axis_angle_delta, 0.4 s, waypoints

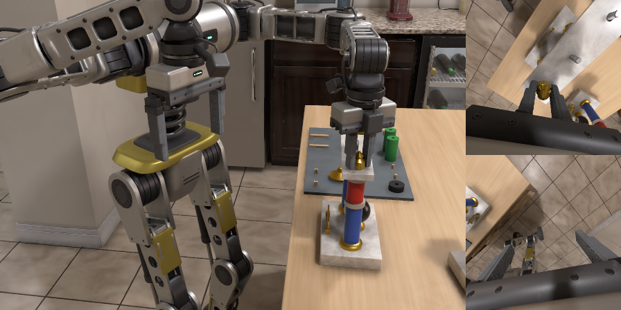R 393 -320 366, 0 0 -100, 0 -100 0, 110. L 518 7 232, 0 0 -100, 55 84 0, 24. Camera 886 -790 668, -59 68 -44, 76 65 -3

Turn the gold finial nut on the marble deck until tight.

right position: 0.0 0.0 0.0
left position: 0.0 0.1 0.1; rotation: -0.03 -0.01 -1.00 0.9; gripper: 3.7
